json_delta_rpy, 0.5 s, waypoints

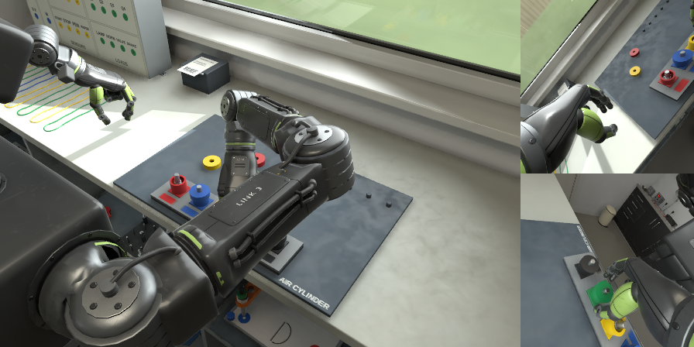R 407 -77 66, -1 -1 -100, -81 -58 1, 59, tips 15 10 124, 24 84 125, 6 84 125, -10 40 66, -22 39 59. L 408 321 158, -1 0 -100, -94 34 1, 31, tips 15 -24 124, 24 -70 125, 6 -70 125, -10 -40 66, -21 -39 60. Base. Camera -62 -485 709, 59 48 -65, 61 -79 -2

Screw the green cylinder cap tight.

{"right": {"position": {"x": 1.1, "y": -0.2, "z": -2.9}, "rotation": {"roll": 0.0, "pitch": 0.1, "yaw": 4.6}, "grip": 0.59, "thumb": {"thumb_x": 0.0, "thumb_y": 2.5, "thumb_z": 0.0}, "index": {"index_x": 0.0, "index_y": -2.6, "index_z": 0.0}, "middle": {"middle_x": 0.0, "middle_y": -2.5, "middle_z": 0.0}, "little": {"little_x": 0.2, "little_y": 0.0, "little_z": 0.0}}, "left": {"position": {"x": 0.6, "y": -0.6, "z": 0.2}, "thumb": {"thumb_x": 0.0, "thumb_y": 0.4, "thumb_z": 0.0}, "middle": {"middle_x": 0.0, "middle_y": 0.1, "middle_z": 0.0}, "ring": {"ring_x": 0.0, "ring_y": -0.1, "ring_z": 0.1}, "little": {"little_x": 0.4, "little_y": -0.5, "little_z": -0.4}}, "base": {"forward": 0.1, "left": -0.1, "turn_left": 0.0}}
